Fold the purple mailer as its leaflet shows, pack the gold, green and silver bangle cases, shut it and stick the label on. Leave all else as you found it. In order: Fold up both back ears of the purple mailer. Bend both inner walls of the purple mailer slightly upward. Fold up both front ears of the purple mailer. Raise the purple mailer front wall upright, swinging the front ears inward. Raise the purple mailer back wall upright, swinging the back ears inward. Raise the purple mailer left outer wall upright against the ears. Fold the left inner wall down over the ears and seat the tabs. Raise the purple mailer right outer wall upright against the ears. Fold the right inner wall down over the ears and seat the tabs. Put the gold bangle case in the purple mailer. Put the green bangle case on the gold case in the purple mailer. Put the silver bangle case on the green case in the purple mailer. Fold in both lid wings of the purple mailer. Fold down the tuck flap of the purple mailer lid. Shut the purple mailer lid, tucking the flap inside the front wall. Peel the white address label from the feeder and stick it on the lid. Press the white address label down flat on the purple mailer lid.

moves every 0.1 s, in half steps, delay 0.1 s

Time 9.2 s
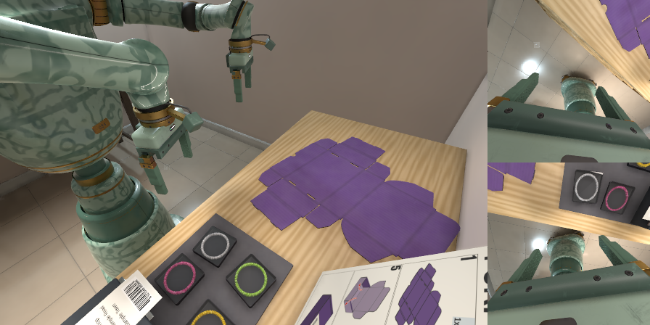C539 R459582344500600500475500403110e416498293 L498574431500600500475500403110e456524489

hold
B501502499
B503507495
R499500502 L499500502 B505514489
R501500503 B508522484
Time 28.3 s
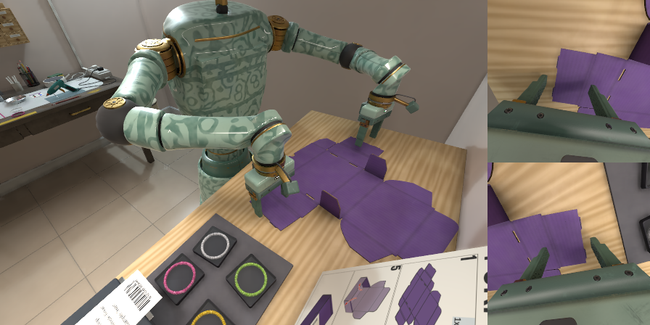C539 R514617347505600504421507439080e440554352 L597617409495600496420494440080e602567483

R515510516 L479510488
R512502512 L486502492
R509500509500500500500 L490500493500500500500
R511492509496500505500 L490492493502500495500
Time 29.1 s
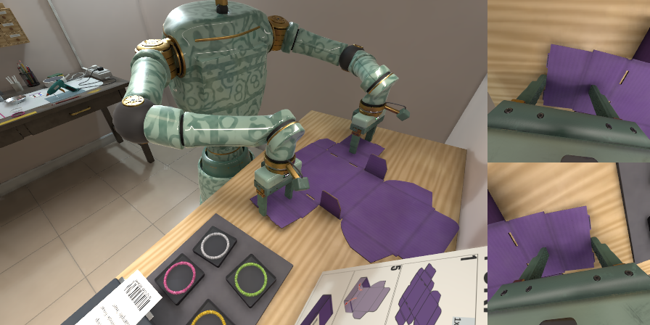C539 R516616349491599492421488439082e450550352 L594616408510599508421512439082e600563474

R518484515485500518500 L482486487515500482500
R519484517490500513500 L480486486510500487500
R519486517493498510500 L478486486506502492500
R519490517494498508500 L478490486506502492500
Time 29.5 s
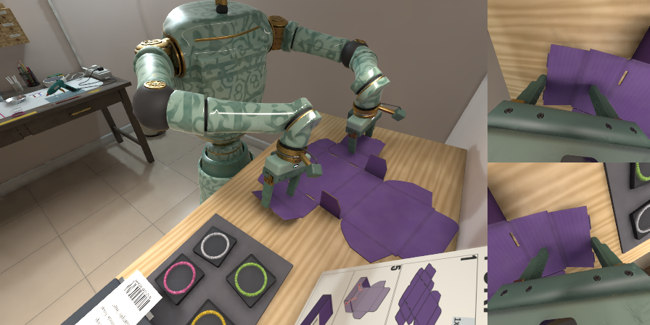C539 R518612350477596482424471442082e460545355 L593613406523596518424529441082e598558466

R517494516494500508500 L480494486509502491500
R515496516494500508500 L482496487508502493500
R512498512496498505500 L486498492503500497500
R491498496507498490500 L507498508491500511500e515516529
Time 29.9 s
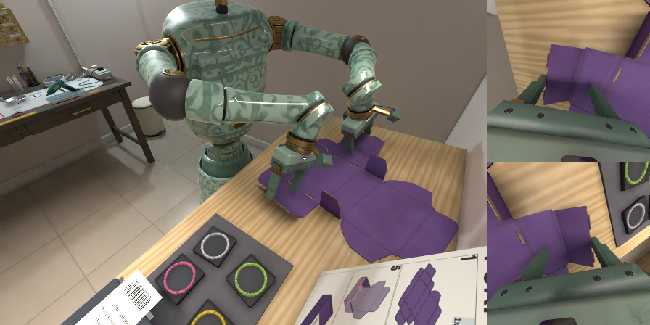C539 R520611352470592476427462444082e467542358 L590611404531592524427539444081e594554459

R465496484521500472483 L522496530479502528483e539530579
R452482514531500461500 L498482549470500537500e547524609
R453472560531500459488 L454472558467500540482
R471494590526500468500 L421492550474500532500
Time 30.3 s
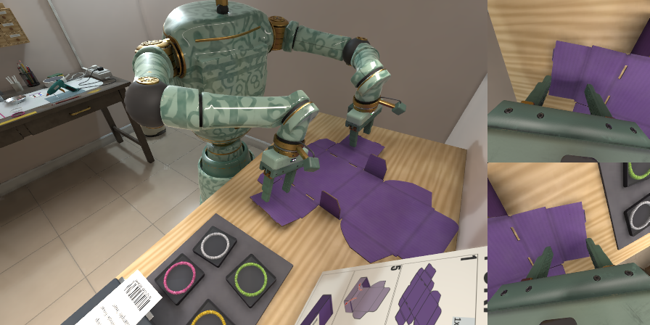C539 R513608354489599491422486439060e444544351 L590609412511599509422514440060e603559479

R491522597519500478500 L409520531483500523500
R502532578512500488500 L423532516491500516500
R506526555507500494500 L446528508496500509500
R504516535 L467518505
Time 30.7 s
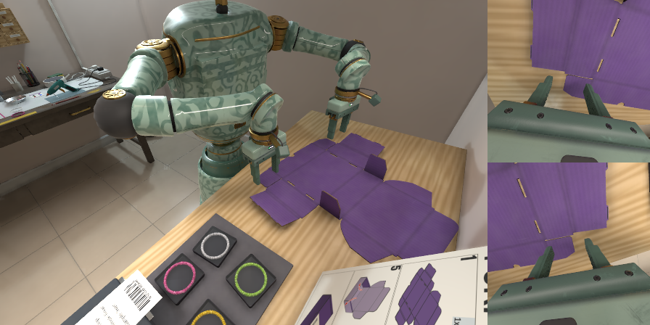C539 R511612371504600502421505439060e440550351 L573612418496600497421495439060e604565485

R502508516 L483508503
R500504504
hold
R499500502501500498500
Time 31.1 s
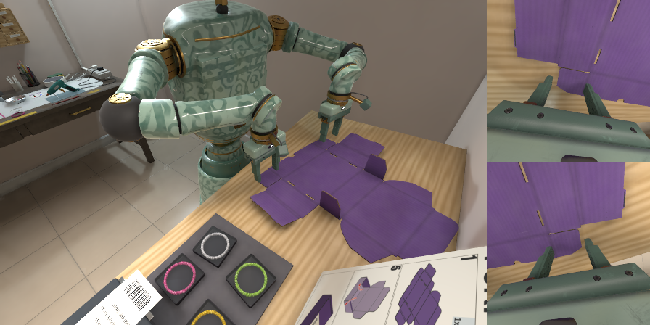C539 R512614375505600503421506439060e441550351 L570614418495600497421494439060e603565485

hold
hold
R503520503 L493522497
R508540506 L488540492
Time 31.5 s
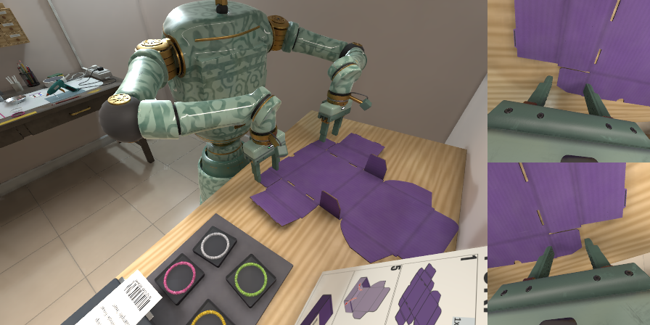C539 R512614375506600504421507439060e441552351 L570614418495600497421494439060e603566485

R513532510 L483530488
R514510513 L483510488
R512502512 L487502490
R512500512503500499500 L488500492
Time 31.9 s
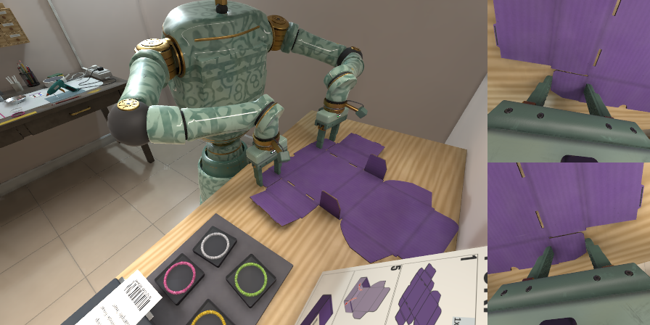C539 R514619376504600502421504439063e444553352 L568620417497600498421496439063e601568482

R514492513499500502500 L486492492500502500500
R513484515495500506500 L484484491505502494500e495492472
R513478515493500510507 L483478490507500490506
R515476516492498512500 L481476489509500489500
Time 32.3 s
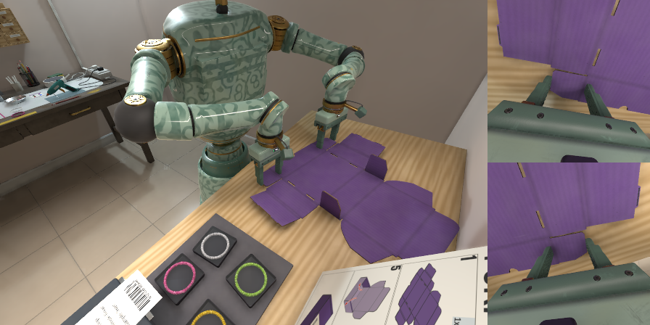C539 R514618376497600497421496439063e450549352 L568618416503600503421504439063e601565477

R518478519492498507500 L477478488507502490500
R515482516497500503500 L481484489503502497500
R499494502509500489500 L497494503492502514500
R481506489522500475500 L514506517479500528500
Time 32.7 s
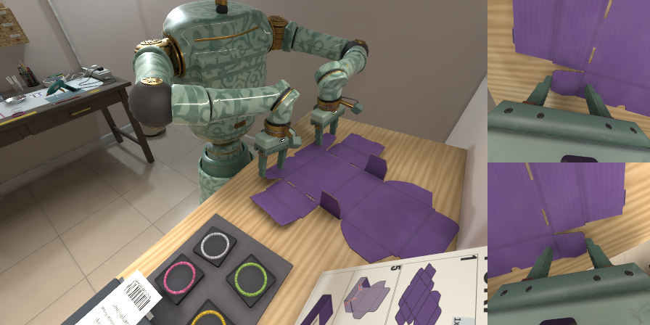C539 R515613377492599493421489439061e454545353 L567613416508599507421511440060e601561473

R476520485528500467500 L520520520474500534500
R484524491527500464500 L513526510474500534500
R502518501523500469500 L498518499476500529500
R514502508518500475495 L487502490480500524495
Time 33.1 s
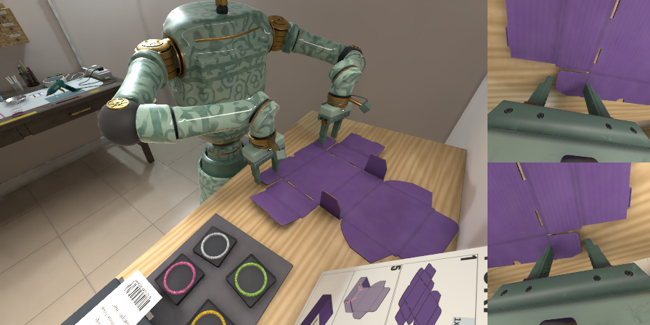C539 R512617375514598511422518440060e433556352 L570618418486599490421483440059e603571492

R516486514518500475500 L483486488480500526500
R514476513521500472500 L485474489479500528500
R519466517521500472500 L479466488479500528500
R524462524520500474492 L471464482481500527492
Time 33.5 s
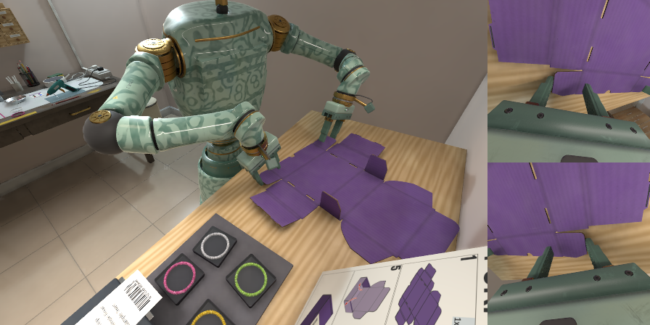C539 R515613377532592524427540444056e425559353 L568613416468592476427460445055e603574499

R525466522515500482500 L473466481487500518500e496512500
R527470523509500489490 L470468480491500509490
R533482528 L463482475496500505500
R539498531501500498495 L461498469499500502495
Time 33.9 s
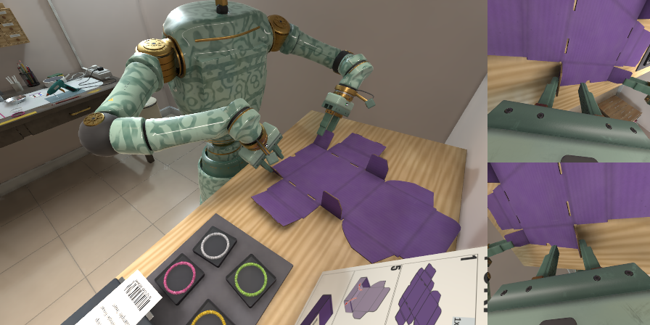C539 R521607381542585532433553448040e427560353 L561607412458585468432448449040e602575496

R541516531 L461516469
R537528530 L462528472
R529534524 L468534479
R519534517 L478532486
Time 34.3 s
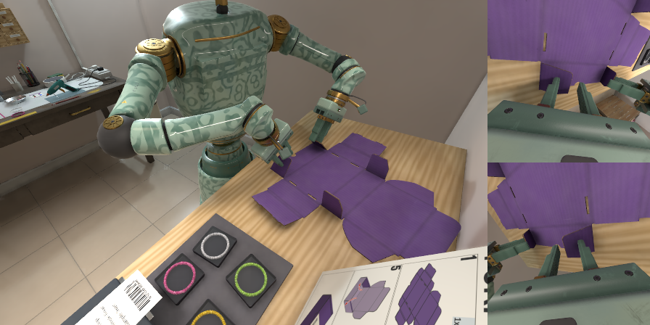C539 R529611388542585532433553448035e436564353 L553611405458585469432447449035e598580489

R508522510 L490522493
R501504503500500500500 L498506499499498497500
R488472492496498505500 L507488510500496480500
R479444479489494510507 L515474520502494461500
